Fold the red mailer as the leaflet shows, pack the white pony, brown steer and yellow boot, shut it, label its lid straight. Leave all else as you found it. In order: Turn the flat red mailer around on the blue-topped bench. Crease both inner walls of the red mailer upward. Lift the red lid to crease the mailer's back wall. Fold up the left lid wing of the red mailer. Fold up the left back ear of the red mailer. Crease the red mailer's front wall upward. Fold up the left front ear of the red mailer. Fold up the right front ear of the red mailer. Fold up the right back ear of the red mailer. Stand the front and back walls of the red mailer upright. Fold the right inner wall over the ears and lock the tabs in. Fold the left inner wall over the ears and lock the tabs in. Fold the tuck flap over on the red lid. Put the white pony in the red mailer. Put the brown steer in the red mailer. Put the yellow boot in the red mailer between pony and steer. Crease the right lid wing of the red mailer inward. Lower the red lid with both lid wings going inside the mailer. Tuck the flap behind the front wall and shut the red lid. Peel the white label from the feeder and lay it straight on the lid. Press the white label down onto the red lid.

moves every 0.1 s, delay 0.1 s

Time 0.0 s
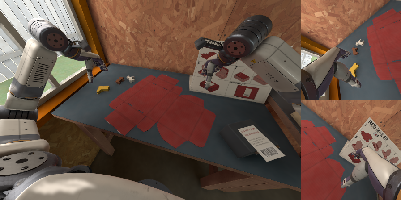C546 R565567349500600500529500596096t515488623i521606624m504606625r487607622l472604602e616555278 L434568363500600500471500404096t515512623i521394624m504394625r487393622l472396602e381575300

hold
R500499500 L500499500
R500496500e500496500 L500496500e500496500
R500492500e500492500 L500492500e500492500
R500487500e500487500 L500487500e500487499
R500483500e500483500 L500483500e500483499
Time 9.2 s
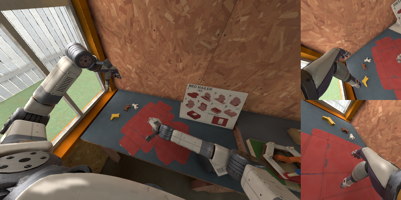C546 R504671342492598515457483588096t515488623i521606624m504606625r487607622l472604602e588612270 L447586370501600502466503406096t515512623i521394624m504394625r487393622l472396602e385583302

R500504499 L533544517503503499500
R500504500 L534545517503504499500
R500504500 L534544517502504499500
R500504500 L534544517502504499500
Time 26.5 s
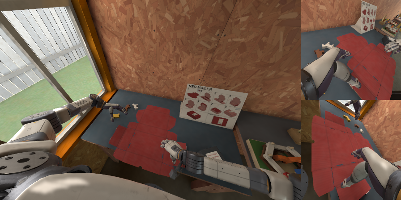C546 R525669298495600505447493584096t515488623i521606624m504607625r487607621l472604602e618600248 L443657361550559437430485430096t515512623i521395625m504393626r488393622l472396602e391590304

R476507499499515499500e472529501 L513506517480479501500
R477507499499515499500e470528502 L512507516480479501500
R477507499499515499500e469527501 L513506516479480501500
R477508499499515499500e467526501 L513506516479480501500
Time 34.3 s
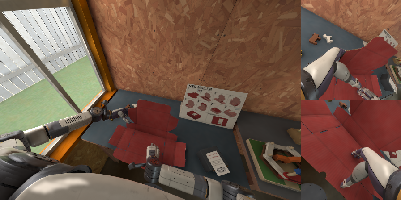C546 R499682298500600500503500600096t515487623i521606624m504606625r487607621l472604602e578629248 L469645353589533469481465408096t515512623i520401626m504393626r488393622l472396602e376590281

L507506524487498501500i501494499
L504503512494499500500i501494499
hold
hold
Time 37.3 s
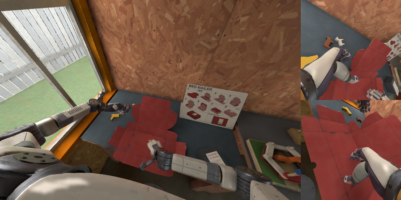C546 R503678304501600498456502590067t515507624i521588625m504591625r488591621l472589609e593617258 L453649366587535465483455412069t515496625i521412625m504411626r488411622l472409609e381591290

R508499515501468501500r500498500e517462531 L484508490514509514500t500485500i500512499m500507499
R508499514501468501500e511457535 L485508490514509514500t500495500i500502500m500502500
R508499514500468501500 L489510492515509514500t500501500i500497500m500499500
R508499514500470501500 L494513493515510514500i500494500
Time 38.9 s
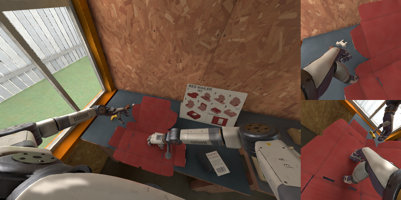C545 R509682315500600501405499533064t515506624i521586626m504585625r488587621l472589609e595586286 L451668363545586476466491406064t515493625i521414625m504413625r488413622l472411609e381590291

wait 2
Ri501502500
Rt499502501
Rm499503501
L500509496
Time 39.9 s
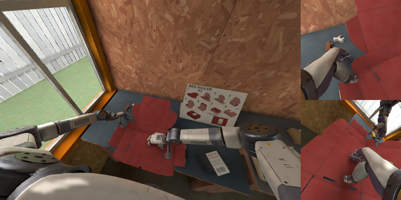C545 R509682315500600501405500533064t515507625i521586625m504586625r488587621l472589609e595586286 L452675358545586476467491406064t515493625i521414625m504413625r488413622l472411609e381592289

Rm500497500 L502496472500499501500
Rt500513499 L501486472501499504500
Rt500508500i500496500m500499500 L503484471501500506500
Rt500504500i500498500m500501500 L507485471501501508500
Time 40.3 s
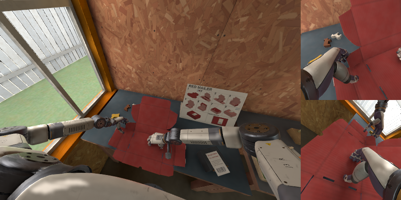C545 R509682315500600500405500533060t515510624i521585625m504584625r488587621l472589609e595586286 L453674345542588478469491405065t515493625i521412625m504413625r488413622l472411609e376586286

Rt500502500 L514487473502501510500
Rt500501500i500499500m500502500 L520488478503500512500
L527490486503500512500i501503501
Rt500501500 L532492495503500510500
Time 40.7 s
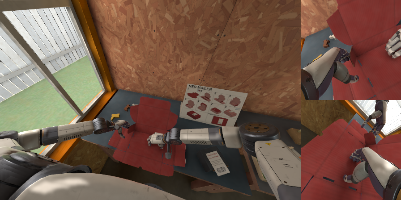C545 R509682315500600500405500533060t515509624i521585625m504584625r488587621l472589609e595586286 L458669335529594481470490405065t515493625i521412625m504413625r488413622l472411609e373585280

Rt500500501i499500500 L536497503502500507500
L535503507502498505500
Rt500499500 L534509510501496507500
L531513512502492510500i500500499
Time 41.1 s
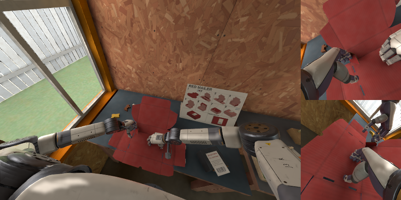C545 R509682315500600500405500532061t515509625i521585625m504585625r488587621l472589609e595586286 L471668335520597484472490404064t515493625i521415626m504413625r488413622l472411609e381598281

Rm500501501 L530517515502488512500
R503510499500500500500i500501500 L525517513502487510500
L515511508501492506500i500498500
L500501502500500501500
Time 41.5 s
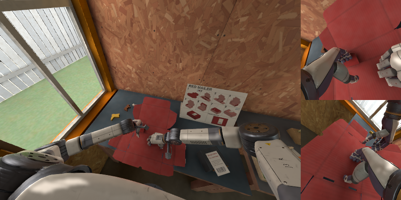C545 R509683315500600501405499532061t515509624i521585625m504585625r488587621l472589609e594586286 L481674340509599488488490401064t515493625i521416625m504413625r488413622l472411609e397614284

L485491494499507495500i500498500
L474485490499511491500i500498500
L468484489498511490500
L466487494498509490500
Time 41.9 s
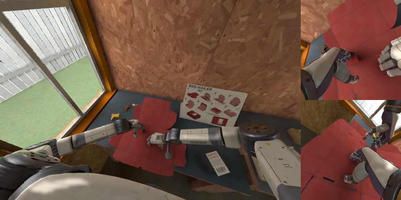C545 R509683315500600501405500532061t515508624i521585625m504585625r488587621l472589609e595586286 L475670337514598487478490403065t515493625i521413625m504413625r488413622l472411609e392610283

L465492500498506492500
L466492504
L470483506499501498500
L477479500503500499500e480462498
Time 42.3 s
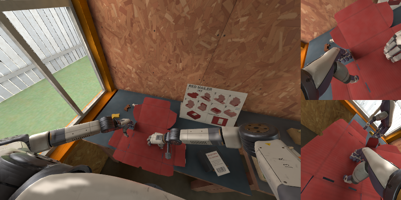C545 R509683315500600501405500532061t515508624i521585625m504585625r488587621l472589609e595586286 L462666337522596484471491405065t515493625i521413625m504413625r488413622l472411609e377593280

L487488484510501499500
L497500467516501499500i500501500
L503506459519501498500
L504507459521501497500
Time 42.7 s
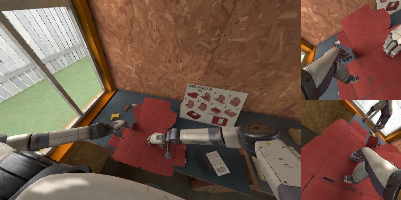C546 R509682315500600501405500532061t515508624i521585625m504585625r488587621l472589609e595586286 L457661331523597495470502405065t515493625i521413625m504413625r488413622l472411609e370582275

L505509460521501497500
L506509462520501498500
L507509463519500499500
L507509465518500499500e532527407
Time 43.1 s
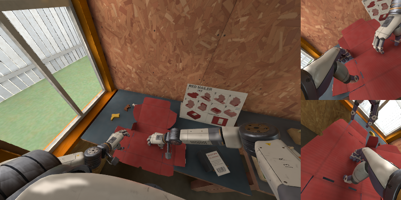C545 R509682315500600501405500532061t515508624i521585625m504585625r488587621l472589609e595586286 L459664316527594521469530410065t515493625i521414625m504413625r488413622l472411609e371590252

L507510468515500499500
L508510473513501500500e535513434
L509510476512501500500e521505465
L510509476512501499500e505501492
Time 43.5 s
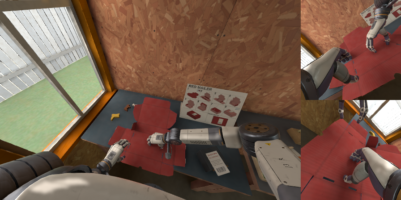C545 R509682316500600501405500532061t515509624i521585625m504585625r488587621l472589609e594586286 L462667303528586543469550419065t515493625i521414625m504413625r488413622l472411609e383599219

L512510469515501498500e499503506
L515514459520501498500
L514524462523501496500
L510536477522501494500
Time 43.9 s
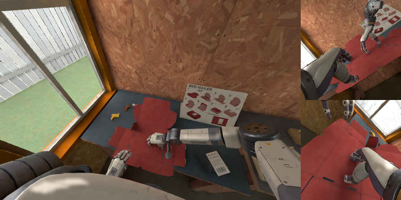C546 R509682315500600501405500532061t515508624i521585625m504585625r488587621l472589609e595586286 L467672289530573561470568433065t515493625i521414625m504413625r488413622l472411609e385600217

L506538499517501493500
L505529515512501495500
L505512523
L505495523500500500500
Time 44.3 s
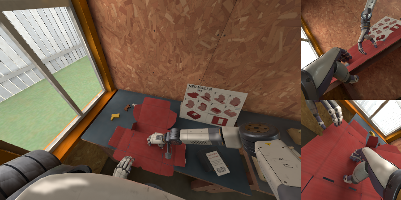C546 R509682315500600501405500532061t515508624i521585625m504585625r488587621l472589609e595586286 L469684289536555575476583450065t515493625i521414625m504413625r488413622l472411609e395614223

L505481521493500503500e489489496
L505474518486499507500
L506471520482499509500
L508471524480500510500
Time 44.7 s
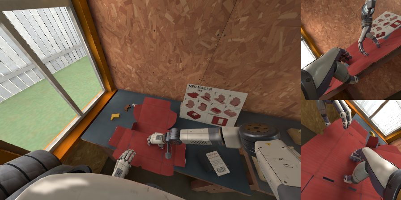C545 R509682315500600501405500532061t515508624i521585625m504585625r488587621l472589609e595586286 L471677296532566568471575440068t515497624i521414625m504413625r488413622l472411609e393612223

L508477524482500508500t500494500
L507484519487500506500t500491500
L506491515491500504500t501490500e536507469
L506491516494500503500t501490500e523508487
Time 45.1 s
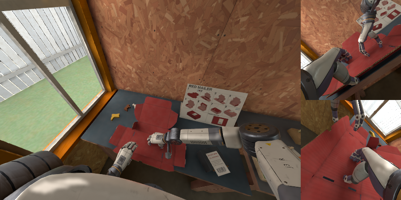C546 R509682316500600501405500533062t515508624i520585625m504585625r488587621l472589609e595586286 L474670303524582552465557426070t514498624i521414625m504413625r488413622l472411609e398608210

L506491517494500502500t501489501e496508516
L508495523490500504500t501488501e467510556
L509502529486501507500t502487501e458513586
L510509533483501509500t503486500e469514593
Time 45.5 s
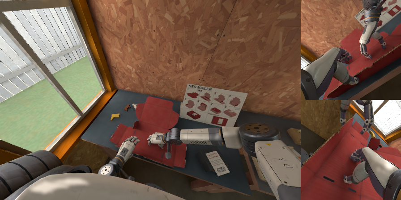C545 R509683316500600501406500533063t514507624i520585625m504584625r488587621l472589609e595587286 L476668310521588543463548421069t513497624i521414625m504413625r488413622l472411609e398612215

L509514531483500509500e487512580
L505509514490500505500t505488500e495505540
L497501493500500501500t505490500
L492497477506500497500
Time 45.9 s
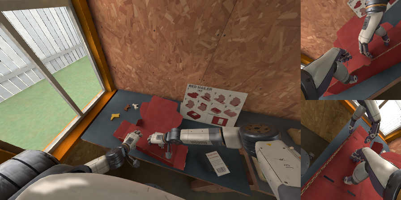C546 R509683316500600501406499533065t514504624i520585625m504584625r488587621l472589609e595587285 L479670318514595528458531414063t513491624i521414625m504413625r488413622l472411609e391616243

L491496472508499496500t505493500
L491500471508499497500t503495500
L492504472506500498500t502498500
L494505480504500499500t501500500
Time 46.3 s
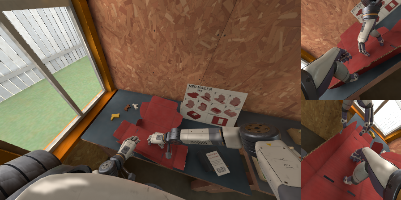C546 R509682316500600501405499533065t513504624i520585625m504584625r488587621l472589609e595586286 L475668307518591538461542418057t517486624i521414625m504413625r488413622l472411609e391612226

R501510496 Lt500502500
Lt498506500
Lt497507500
hold
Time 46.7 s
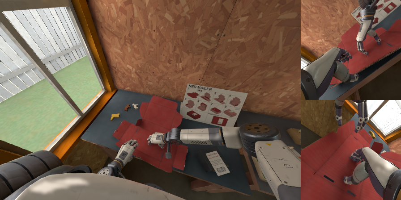C546 R509682316500600501405499533065t513505624i520586625m504584625r488587621l472589609e595586286 L474669303519590540461544419061t517489624i521414625m504413625r488413622l472411609e394609216

hold
R501511496 L500498508503509498500
R501513496 L501496515506516496500
L502495521505514497500e480498532
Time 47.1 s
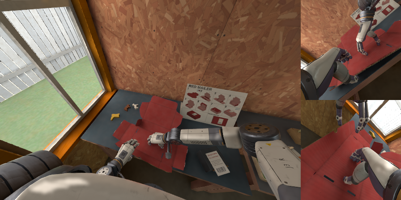C545 R509682316500600501405499533065t513505624i520586625m504585625r488587621l472589609e594587286 L474668305523588541456547423065t515493624i521414625m504413625r488413622l472411609e393609217

L506495522e483502539
L509495524499502500500t499498500e485504544
L510497523497500501500t499497500e490505544
L510501523495500503500t499496500e492505549
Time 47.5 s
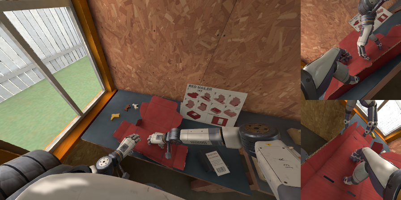C545 R509683316500600501405499533065t513504624i520585625m504584625r488587621l472589609e595587286 L477667312528587541450550429068t516496624i521414625m504413625r488413622l472411609e387609231

L510505523493500505500t499495500e495504552
L510510523491500506500t499494501
L509514522491500507500t499494501
L509517520490500507500
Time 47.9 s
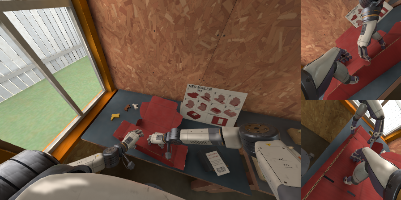C545 R509683316500600502405499533065t513504624i520585625m504584625r488587621l472589609e595587286 L481668320523592533448540425066t515495624i521414625m504413625r488413622l472411609e385611251

L507517516491500506500t499496500
L501506503497500502500
L493495489505501497500t499500500
L489491478508501494500t499501500
